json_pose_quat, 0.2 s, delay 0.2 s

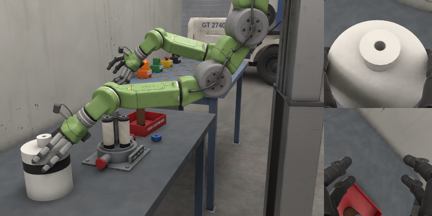R 596 -189 253, 76 -9 -64, 35 -78 52, 80, tips 18 -48 146, 18 48 147, -18 48 147, -18 -48 147. L 666 328 122, 75 16 -64, 22 -98 2, 126, tips 19 77 145, 18 -78 144, -18 -74 146, -18 74 146. Base. Camera 200 1182 524, 13 -95 -28, -99 -13 -1
{"right": {"position": [0.596, -0.189, 0.253], "rotation": [0.178, 0.861, 0.283, 0.384], "gripper": 0.080, "thumb": [0.018, -0.048, 0.146], "index": [0.018, 0.048, 0.147], "middle": [-0.018, 0.048, 0.147], "ring": [-0.018, -0.048, 0.147]}, "left": {"position": [0.666, 0.328, 0.122], "rotation": [0.040, -0.901, -0.103, -0.420], "gripper": 0.126, "thumb": [0.019, 0.077, 0.145], "index": [0.018, -0.078, 0.144], "middle": [-0.018, -0.074, 0.146], "ring": [-0.018, 0.074, 0.146]}, "base": [0.000, 0.000, 0.000]}

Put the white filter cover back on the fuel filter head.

{"right": {"index": [0.018, 0.048, 0.146]}, "left": {"position": [0.667, 0.328, 0.122], "gripper": 0.049, "thumb": [0.019, 0.037, 0.151], "index": [0.018, -0.014, 0.148], "middle": [-0.018, -0.012, 0.148], "ring": [-0.018, 0.012, 0.148]}}
